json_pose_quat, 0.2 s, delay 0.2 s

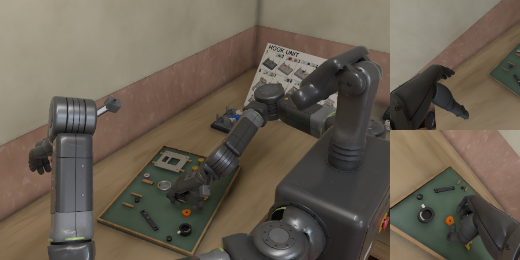R 404 32 35, 0 0 -100, 94 34 0, 20, tips 17 23 106, 17 72 107, 6 44 74, -10 40 66, -21 39 60. L 480 334 325, 0 0 -100, -100 0 0, 96, tips 15 12 123, 21 -106 124, 4 -106 125, -13 -107 122, -28 -104 102. Base. Camera -129 634 845, 53 -65 -55, -78 -63 -1
{"right": {"position": [0.404, 0.032, 0.035], "rotation": [0.002, 0.573, 0.819, -0.001], "gripper": 0.020, "thumb": [0.017, 0.023, 0.106], "index": [0.017, 0.072, 0.107], "middle": [0.006, 0.044, 0.074], "ring": [-0.010, 0.040, 0.066], "little": [-0.021, 0.039, 0.060]}, "left": {"position": [0.480, 0.334, 0.325], "rotation": [0.001, 0.707, -0.707, 0.001], "gripper": 0.096, "thumb": [0.015, 0.012, 0.123], "index": [0.021, -0.106, 0.124], "middle": [0.004, -0.106, 0.125], "ring": [-0.013, -0.107, 0.122], "little": [-0.028, -0.104, 0.102]}, "base": [0.000, 0.000, 0.000]}

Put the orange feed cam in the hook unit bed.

{"right": {"position": [0.404, 0.031, 0.035], "gripper": 0.019, "thumb": [0.016, 0.023, 0.106], "index": [0.016, 0.071, 0.107], "middle": [0.006, 0.043, 0.074]}, "left": {"rotation": [0.000, 0.707, -0.707, 0.000]}}
